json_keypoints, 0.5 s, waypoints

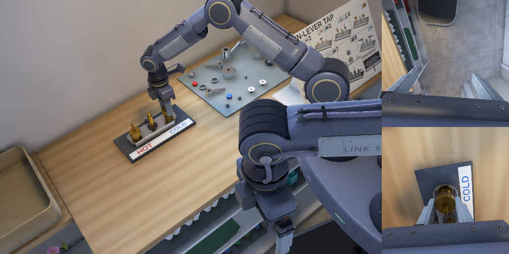R 446 -574 74, 0 0 -100, -20 98 0, 39. L 427 127 382, 0 0 -100, 0 100 0, 110. Base. Camera 591 428 974, -15 -69 -71, -93 35 -14
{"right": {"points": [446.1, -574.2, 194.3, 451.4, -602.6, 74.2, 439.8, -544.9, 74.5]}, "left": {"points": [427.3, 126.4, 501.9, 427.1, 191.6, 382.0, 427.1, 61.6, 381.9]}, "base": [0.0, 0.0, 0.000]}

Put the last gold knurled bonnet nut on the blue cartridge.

{"right": {"points": [445.8, -574.8, 187.5, 450.4, -599.2, 67.4, 440.5, -549.9, 67.5]}, "left": {"points": [427.0, 126.9, 502.0, 426.9, 192.0, 382.0, 426.9, 62.0, 381.9]}}
